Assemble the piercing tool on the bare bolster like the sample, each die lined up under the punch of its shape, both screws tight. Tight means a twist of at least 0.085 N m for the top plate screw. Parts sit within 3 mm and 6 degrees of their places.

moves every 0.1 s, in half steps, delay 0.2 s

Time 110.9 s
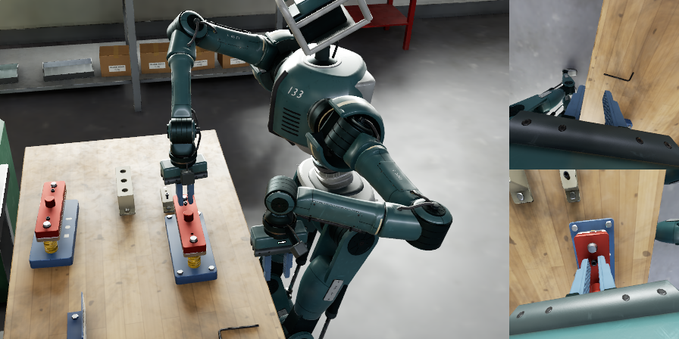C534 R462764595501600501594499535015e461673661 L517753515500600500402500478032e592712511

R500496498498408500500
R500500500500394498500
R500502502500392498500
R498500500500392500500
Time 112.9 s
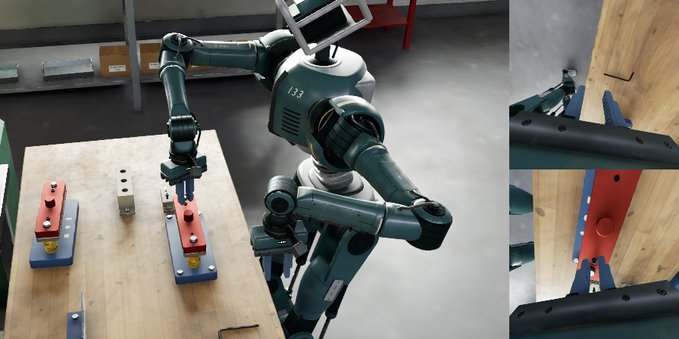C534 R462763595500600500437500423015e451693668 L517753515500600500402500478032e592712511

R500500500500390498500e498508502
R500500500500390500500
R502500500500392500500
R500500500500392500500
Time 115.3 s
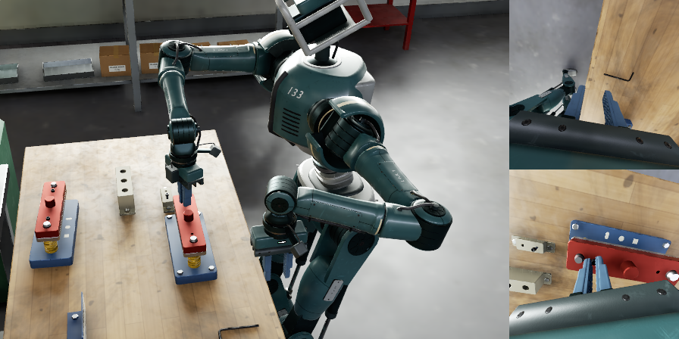C534 R462765595500600501542501409008e451696668 L517753515500600500402500478032e592713511

R502500500500612502500e502486500
R502500500500612502500
R502500498500614502500
R500500498498614500500e502488500
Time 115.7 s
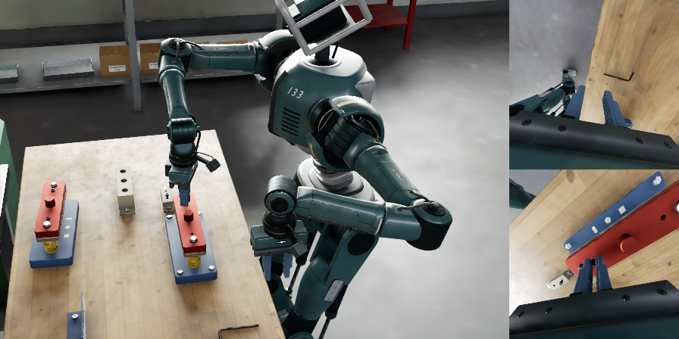C534 R462765595500600501463501407008e451694668 L517753515500600500402500478032e592712511

R500500498498612500500
R500500498500612502500
R500500498500614502500
R500500498498614502500e504482498
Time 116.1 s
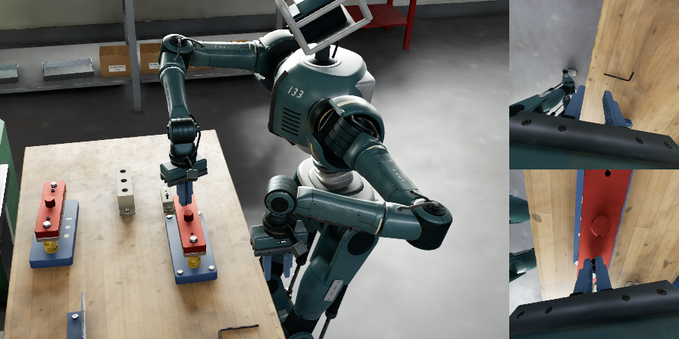C534 R462765595500600501407501463008e452692667 L517753515500600500402500478032e592712511

R500500498498612502500
R500500498500612500500
R500500498500612500500
R500500498500614502500e509478493
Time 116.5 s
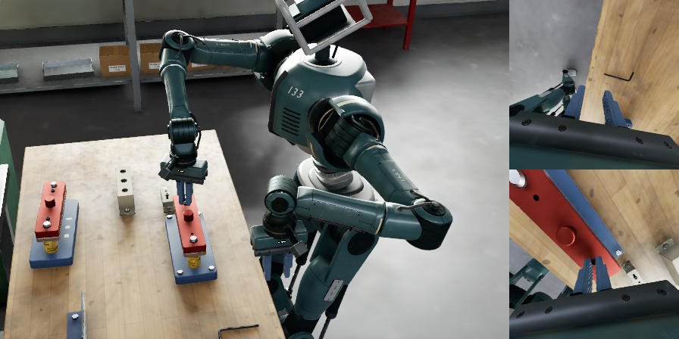C534 R462765595501600501409500542008e453689667 L517753515500600500402500478032e592712511

R500500498500614502500
R498500500500612502500
R498500500500612502500
R498500500500614502500
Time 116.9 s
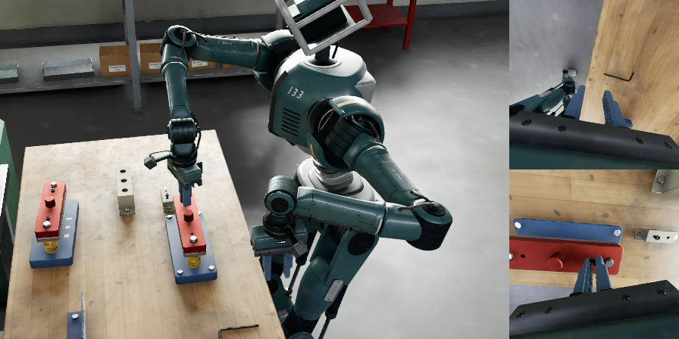C534 R462765595501600500468500595008e454685666 L518753515500600500402500478032e592713511

R498500500500614502500e513472489
R498500500500612500500
R498500500500612500500
R498500502502614502500
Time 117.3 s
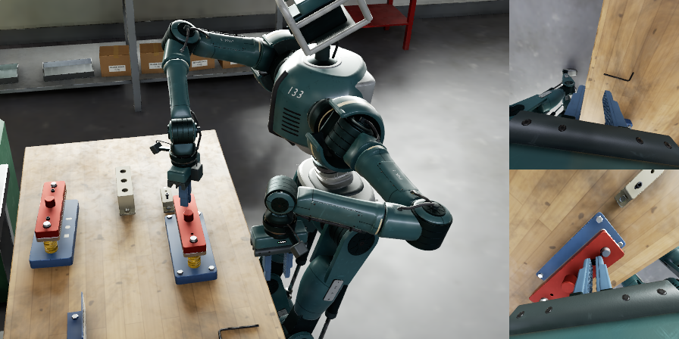C534 R462765595501600500547500588008e456680664 L518753515500600500402500478032e592712511

R500500502502606502500
R500500502502568500500
R500500502500526500500
hold
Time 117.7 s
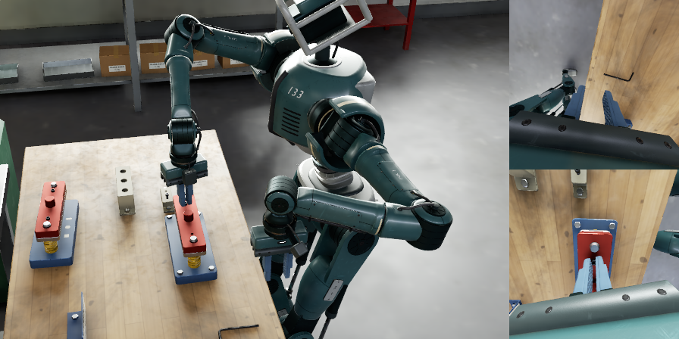C534 R462765595501600500593499538008e459676662 L518753515500600500402500478032e592712511

hold
R500500502502500500510
R500500502502500500507
hold
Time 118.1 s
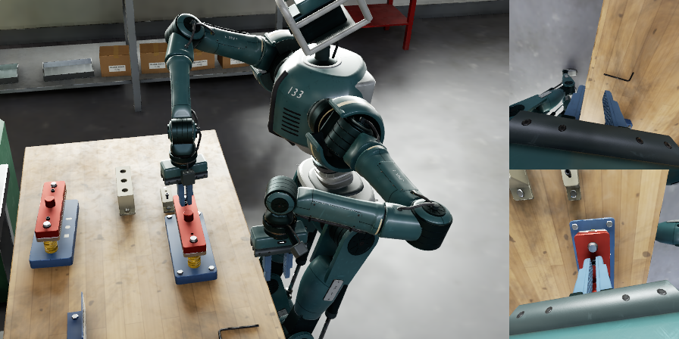C534 R462765595500600500593500536013e459676662 L517753515500600500402500478032e592712511

hold
R500498498500496500500
R500492500500484500500
R500488500498466500500
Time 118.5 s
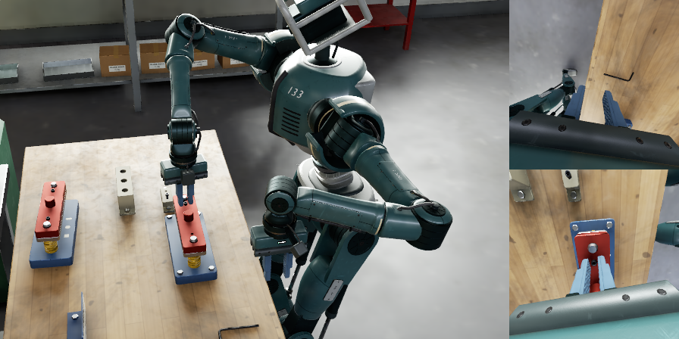C534 R462765595500600501593499536015e459676662 L517753515500600500402500478032e592712511

R500490500498434500500
R500496500500408498500
R500500500502396498500
R500502500500392500500
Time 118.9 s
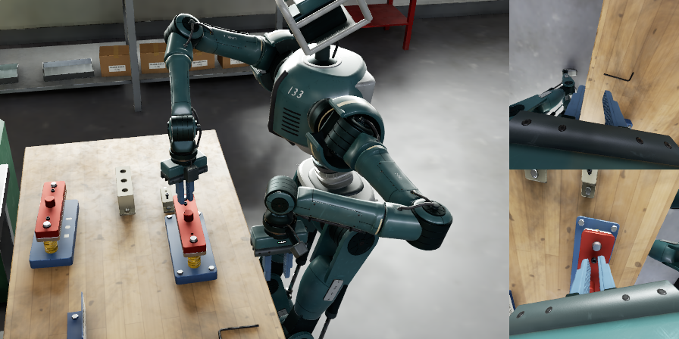C534 R462763595500600500569500572015e457678664 L517753515500600500402500478032e592712511

R500500500500390500500
R500500500500392500500
R500500498500392498500
R500500500500392498500
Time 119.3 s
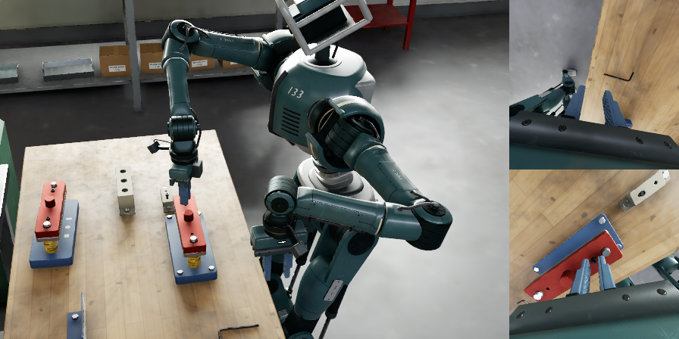C534 R462763595500600501498499600015e455683665 L517753515500600500402500478032e592712511

R498500500500392500500
R500500500500392500500
R500500500500392498500
R500500500500390498500
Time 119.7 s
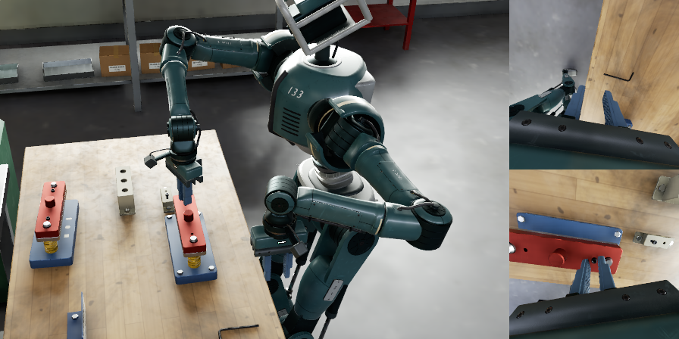C534 R462763595500600501428500570015e453687667 L517753515500600500402500478032e592712511

R500502500500390500500e496512506
R502500500500392500500
R500500500500392498500
R500500500500392498500
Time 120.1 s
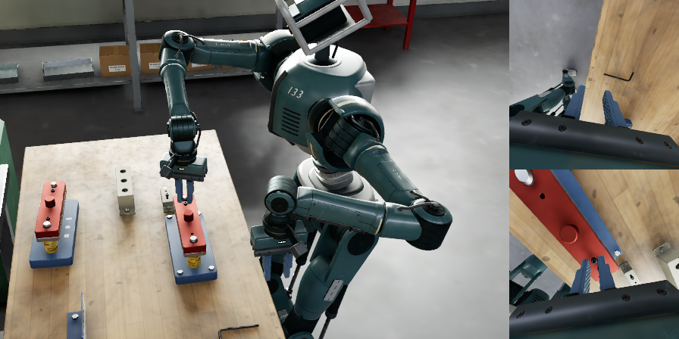C534 R462763595500600500400500499015e452690667 L517753515500600500402500478032e592712511

R498500500500392500500
R500500500500392500500
R500500500500392498500
R500500498500392498500
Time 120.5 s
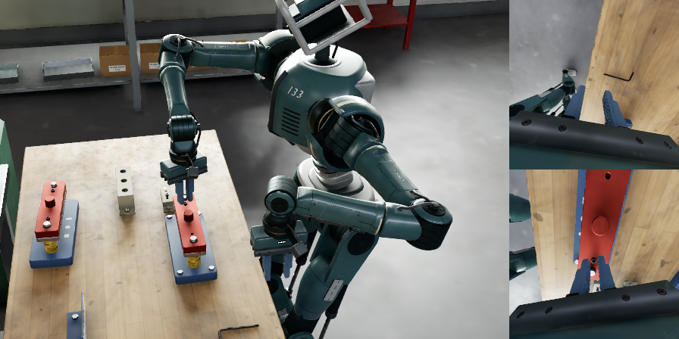C534 R462763595500600501430501429015e451693668 L517753515500600500402500478032e592712511

R500502500500390500500e500502498
R502500500500390500500
R500498500500392500500
R500500500500392498500
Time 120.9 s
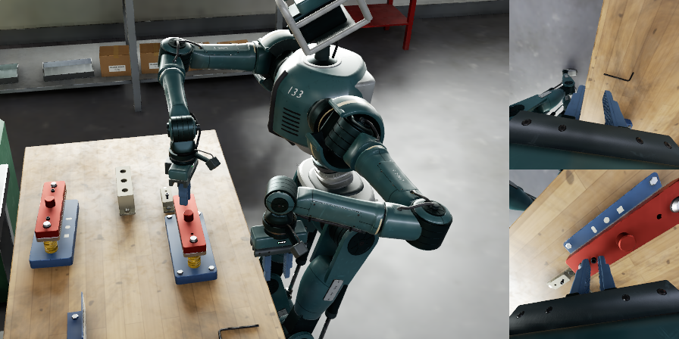C534 R462763595500600500501500400015e451694668 L517753515500600500402500478032e592712511

R500500500500392498500
R500500500500392500500
R500500500500392500500
R500502500500396500500
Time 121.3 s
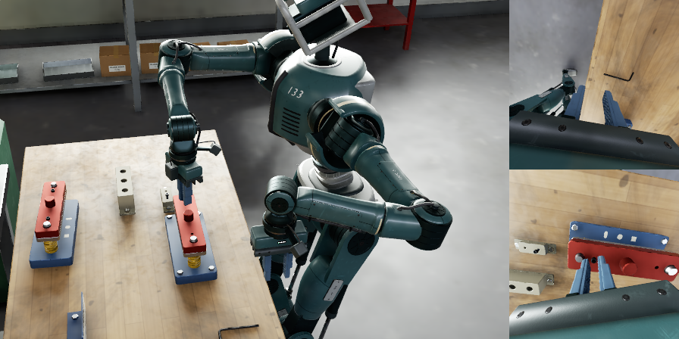C534 R462763595501600500571500430015e451697669 L517753515500600500402500478032e592712511

R498508500500422500500
R500512500500454500500
R500510500502480500500
hold
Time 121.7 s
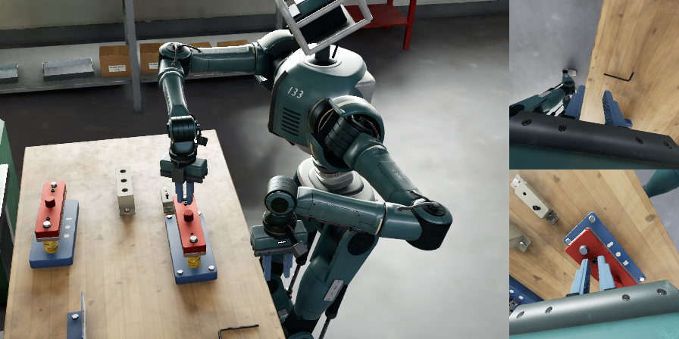C534 R462764595501600500598499479015e450699669 L517753515500600500402500478032e592712511

R500500500500498500500
hold
R500500500500500500485
hold
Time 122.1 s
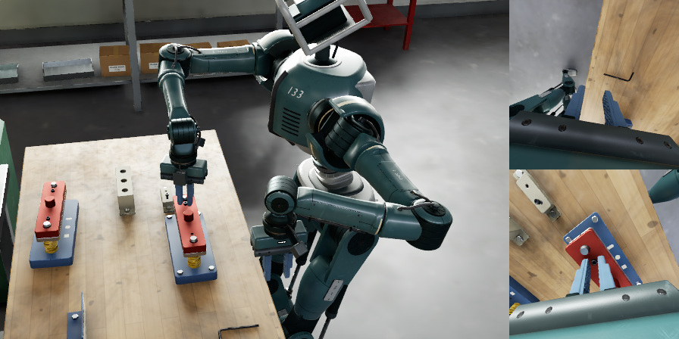C534 R462765595500600500598500482015e450699669 L517753515500600500402500478032e592712511

hold
hold
R500500500500526500500
R500500500500568500500
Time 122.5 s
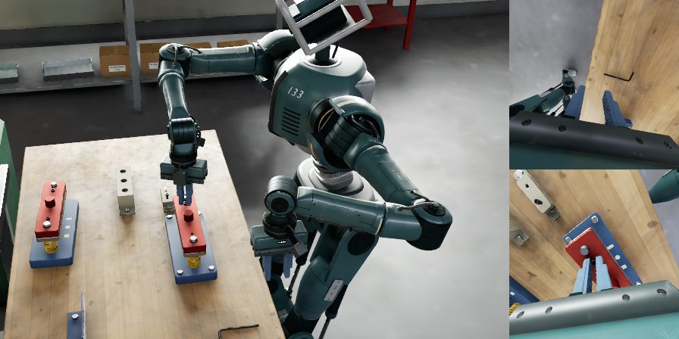C534 R462765595501600501598500482009e450699669 L517753515500600500402500478032e592712511

R500500500500600502500
R500500500500610502500e502484498
R500500500500612502500
R500500500500614502500
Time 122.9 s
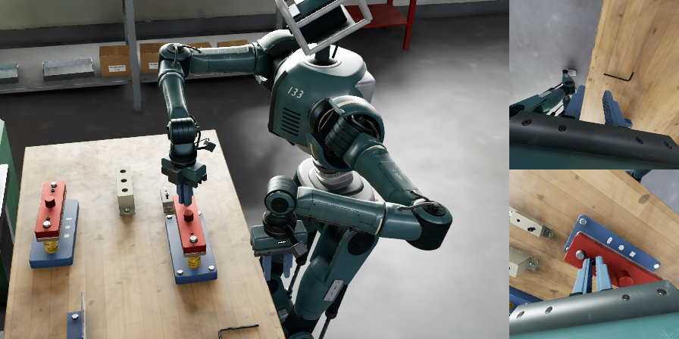C534 R462765595500600501570500429009e451698668 L517753515500600500402500478032e592712511

R500500500500614502500
R500500500500612500500
R500500500500612500500
R500500498500614502500
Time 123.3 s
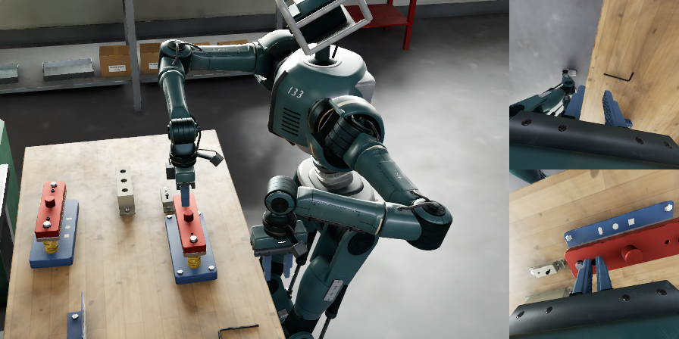C534 R462765595500600501496501400009e451696668 L517753515500600500402500478032e592712511

R500500498500612502500e502486500
R500500498498612502500
R500500498498614502500
R500500498500614500500
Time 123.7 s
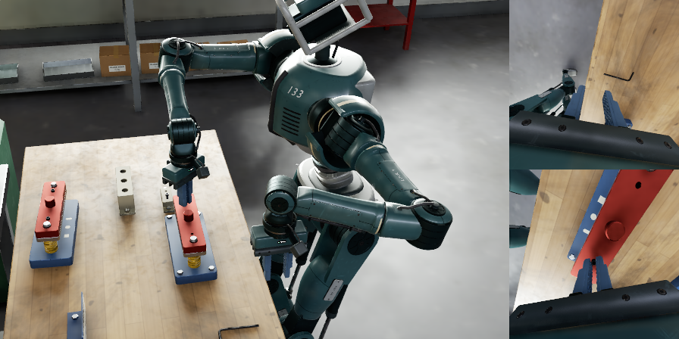C534 R462765595500600501425501434009e451694668 L517753515500600500402500478032e592712511

R500500498500612500500e504484496
R500500498500612502500
R500500498500614502500
R500500498498614502500
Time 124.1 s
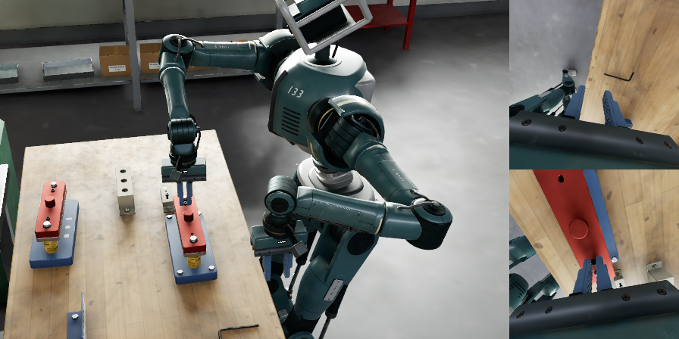C534 R462765595501600501400501510009e452691667 L518753515500600500402500478032e592712511

R500500500498612502500
R500500500500612502500e506480494
R500500500500612500500
R500500500500614500500
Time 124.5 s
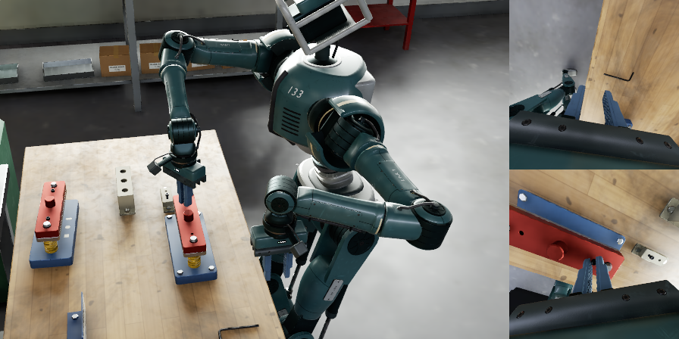C534 R462765595500600500439500579009e453688667 L517753515500600500402500478032e592712511

R500500500500614502500
R500500500502614502500
R500500500502612500500e511476489
R500500500500612500500
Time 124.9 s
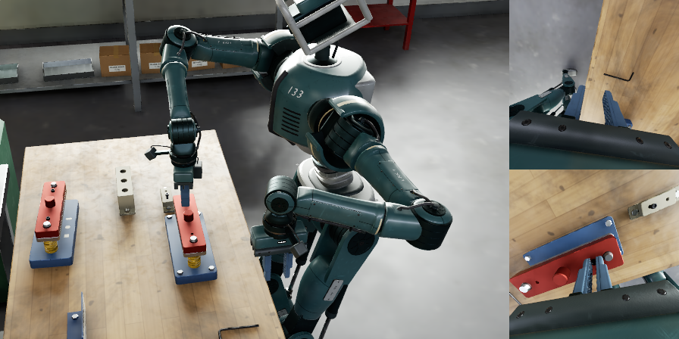C534 R462765595500600500516500599009e454685665 L517753515500600500402500478032e592712511

R500500500500612502500
R500500500500614502500
R500500500500590500500
R500500500500544500500
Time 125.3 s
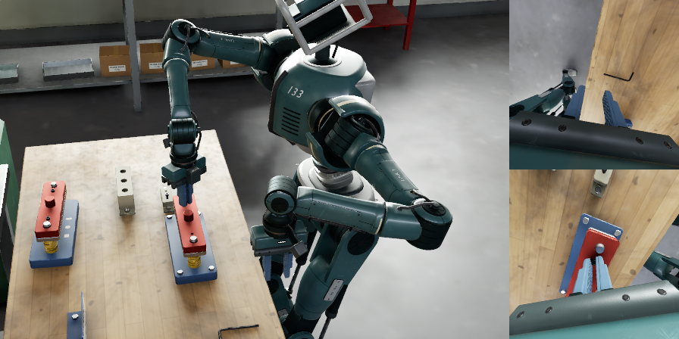C534 R462765595500600500583500556009e457680664 L517753515500600500402500478032e592712511

R500500502500512500500
hold
hold
R500500500502500500510
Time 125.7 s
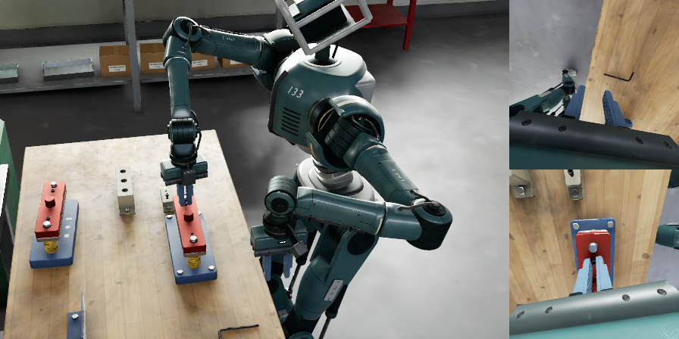C534 R462765595500600500592500539009e457678663 L517753515500600500402500478032e592712511

R500500500502500500506
R500500500
hold
R500496500500490500500
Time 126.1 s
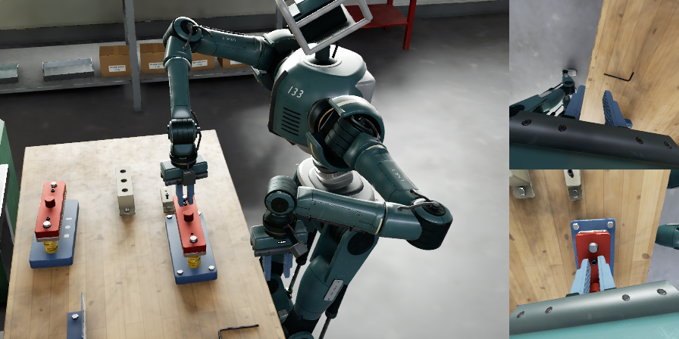C534 R462765595500600501592500538015e457679663 L517753515500600500402500478032e592712511

R500488500500476500500
R500486500500450500500
R500492500500420498500
R500500500500400498500
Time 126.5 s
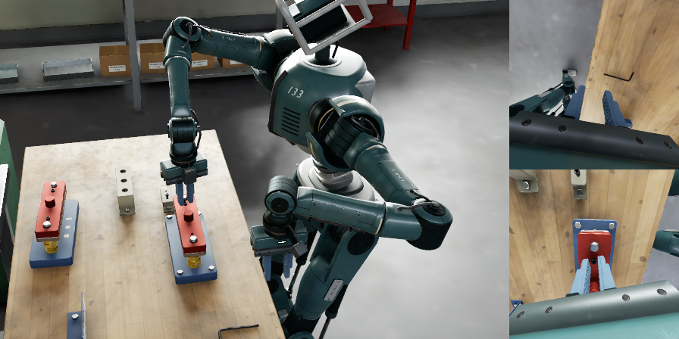C534 R462763595500600501584500555015e457679664 L517753515500600500402500478032e592712511

R498500500500394498500
R500500500500392500500
R500500500500392500500
R502500500500392498500
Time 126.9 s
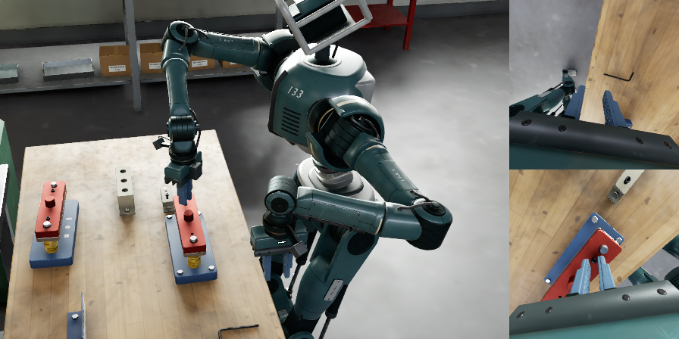C534 R462763595500600501525499597015e455683665 L517753515500600500402500478032e592712511

R500500500500394498500
R498500500500392500500
R500500500500392500500
R500500500500392498500
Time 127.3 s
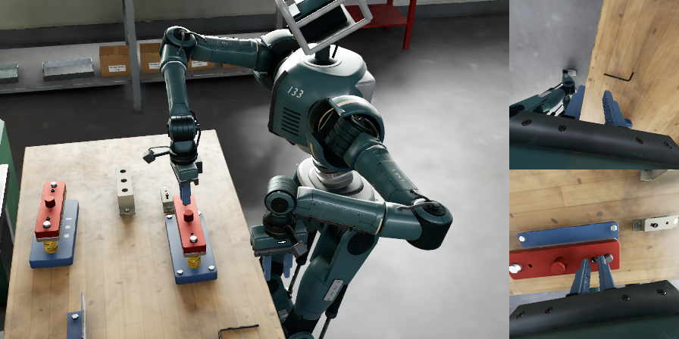C534 R462763595500600501450499586015e453687667 L517753515500600500402500478032e592712511

R500502500500392498500
R500500498500392500500
R502500500500392500500
R500500500500392498500
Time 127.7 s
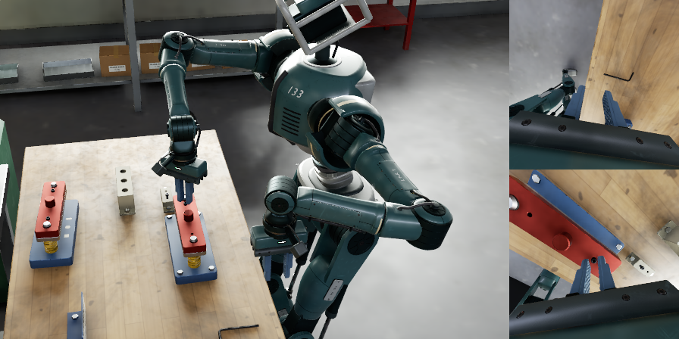C534 R462763595500600501403500526015e452691667 L517753515500600500402500478032e592712511

R500502500500392498500e498510502
R498500500500394498500
R500498500500392500500
R500500500500392500500
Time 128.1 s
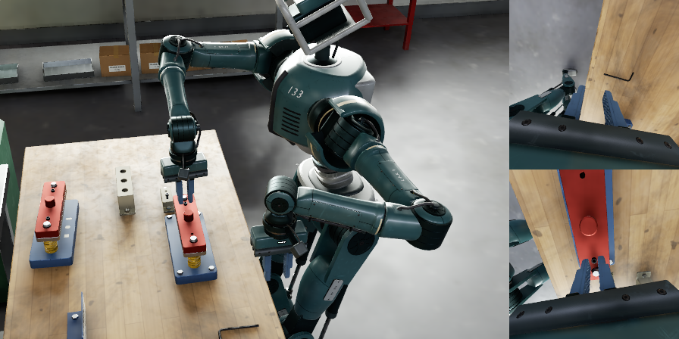C534 R462763595501600501413501451015e451693668 L517753515500600500402500478032e592712511

R500502500500392498500
R500500500500392498500
R500500500500392500500
R500500500500392500500
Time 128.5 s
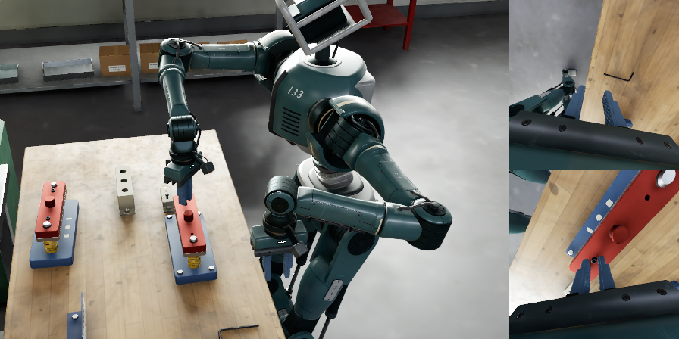C534 R462763595501600500473501404015e451696668 L517753515500600500402500478032e592712511

R500500500500392498500
R500500500500392498500
R500500500500392500500e500502498
R500500500500392500500
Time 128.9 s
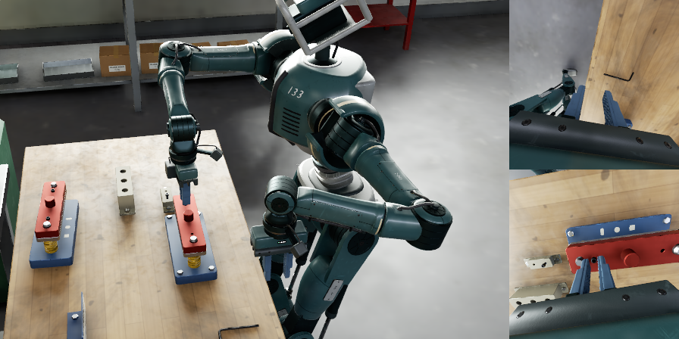C534 R462763595501600500548500412015e450698669 L517753515500600500402500478032e592712511

R500500500500392500500
R500504500500408500500
R500512500500434500500
R500514500500462500500
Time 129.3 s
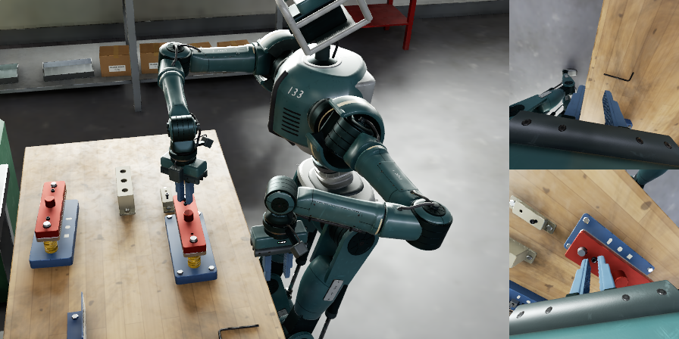C534 R462763595500600500595500468015e450699669 L517753515500600500402500478032e592712511

hold
hold
R500500500500500500500
R500500500500500500485
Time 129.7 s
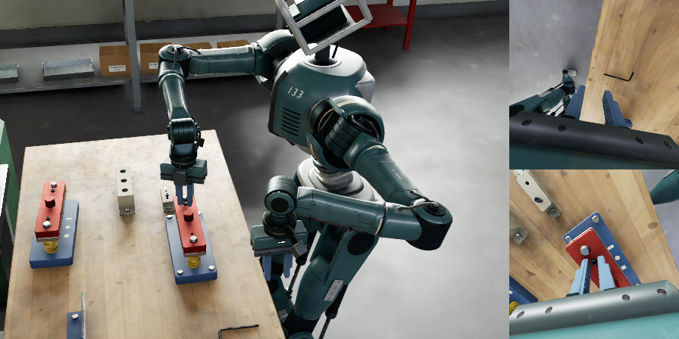C534 R462765595500600500599500484015e450700669 L517753515500600500402500478032e592712511

hold
hold
hold
R500500500500524500500
R500500500500568500500
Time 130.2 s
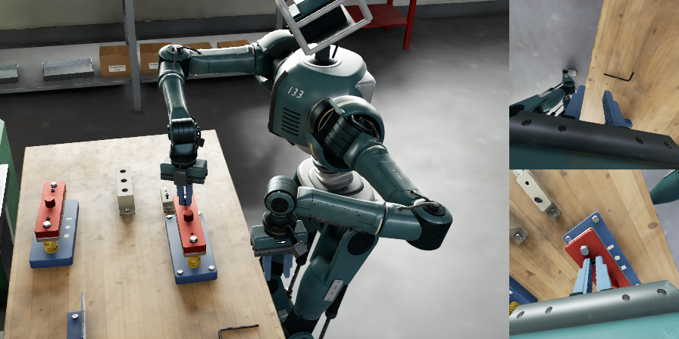C534 R462765595500600500599500484008e450700669 L517753515500600500402500478032e592712511

R500500500500600500500
R500500500500610500500e502486494
R500500500500612502500
R500500500500614502500
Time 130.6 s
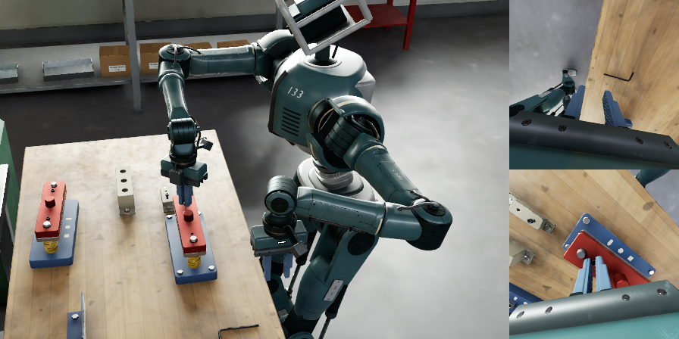C534 R462765595501600500578500438008e450699669 L517753515500600500402500478032e592712511

R500500500500614500500
R500500500500612500500
R500500500500612500500
R500500500500612502500
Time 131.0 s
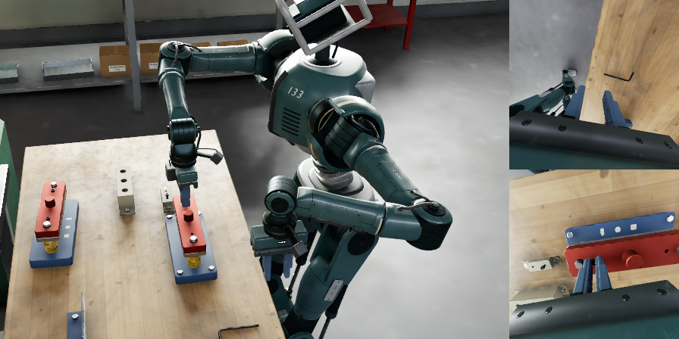C534 R462765595501600500509500400008e451697668 L517753515500600500402500478032e592712511

R500500498500614502500
R500500498500614500500e502488498
R500500498500614500500
R500500500500612502500
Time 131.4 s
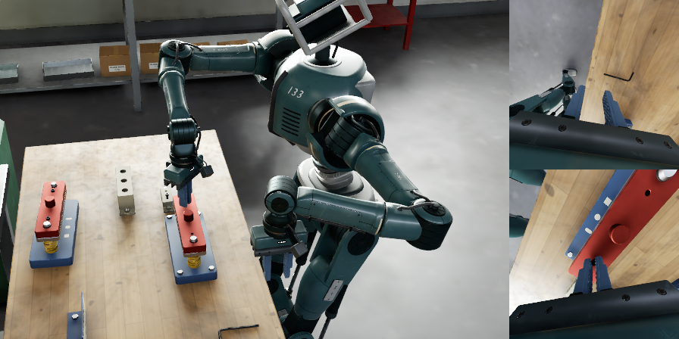C534 R462765595500600501433501425008e451696668 L517753515500600500402500478032e592712511

R500500500500612502500
R500500498498612502500
R500500498500614502500e504482496
R500500498500614502500
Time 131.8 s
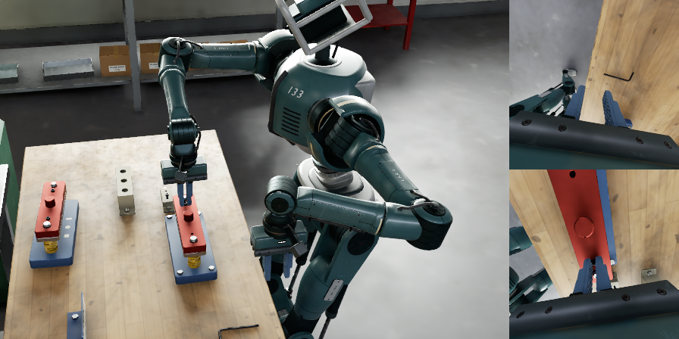C534 R462765595501600501400501497008e451694668 L517753515500600500402500478032e592712511

R500500500500612502500
R500500500500612502500
R500500500500612502500
R500500500500614500500e506480496
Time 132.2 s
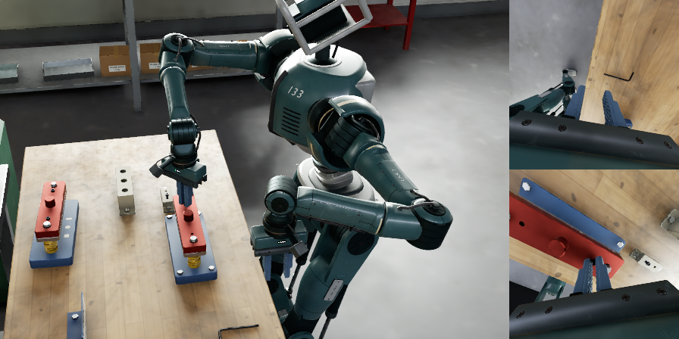C534 R462765595500600501429500571008e452691667 L517753515500600500402500478032e592712511

R500500500500614500500
R500500500500612502500
R500500500500612502500
R500500500500612502500
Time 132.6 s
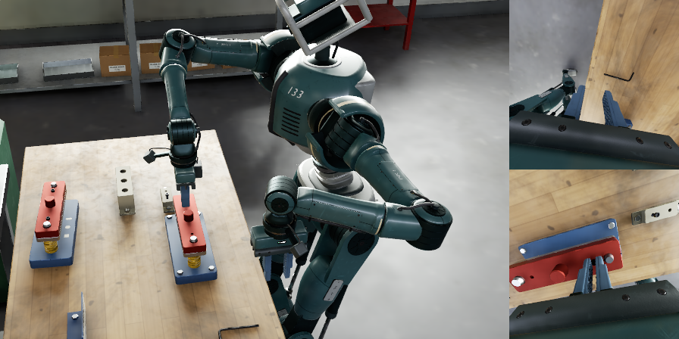C534 R462765595501600500503500600008e453687666 L518753515500600500402500478032e592712511

R500500500500614500500
R500500500500614500500
R500500500500588500500
R500500500500544500500
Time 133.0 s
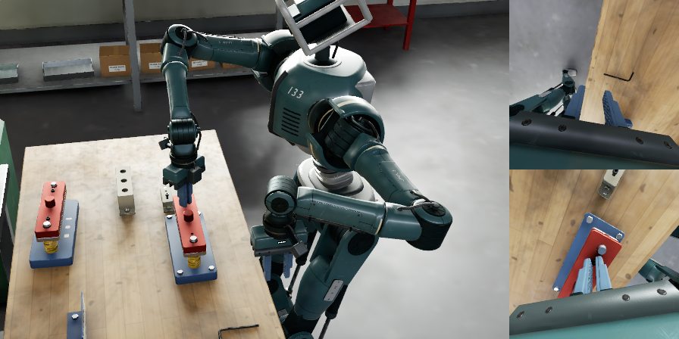C534 R462765595501600500575499566008e455683665 L517753515500600500402500478032e592712511

hold
R500500500500502500500
hold
hold
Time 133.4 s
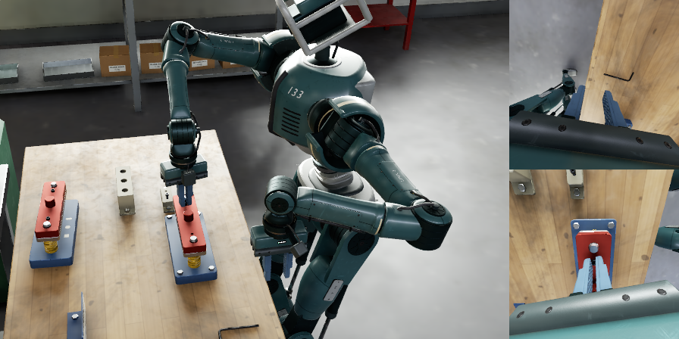C534 R462765595501600500591499542008e455682665 L517753515500600500402500478032e592712511

R500500500500500500510
R500500500500500500507
hold
hold
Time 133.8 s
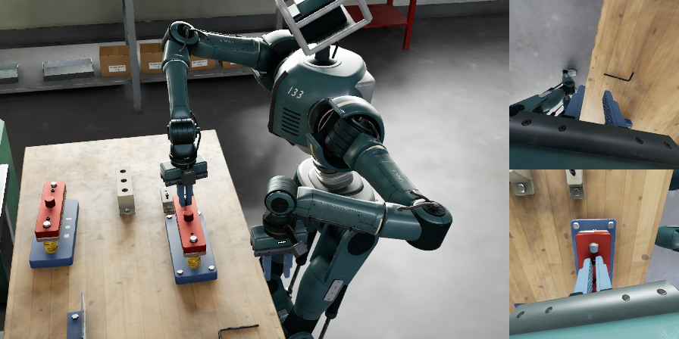C534 R462765595501600500591499541013e455682665 L517753515500600500402500478032e592712511

R500496500500492500500
R500486500500476500500
R500484500500452500500
R500490500500428500500
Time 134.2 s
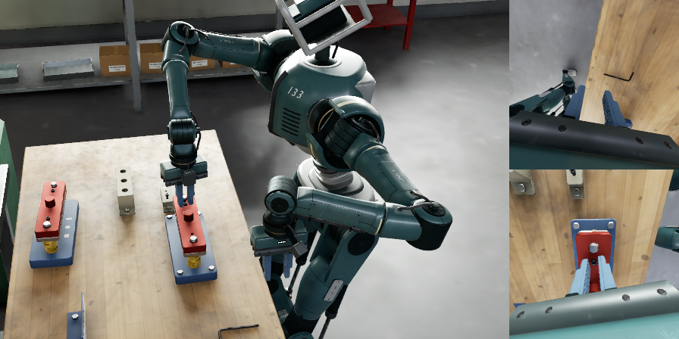C534 R462765595501600500589499545015e455682665 L517753515500600500402500478032e592712511

R500500500502410500500
R500502500500404500500
R500500500500404500500
R500500500500404498500
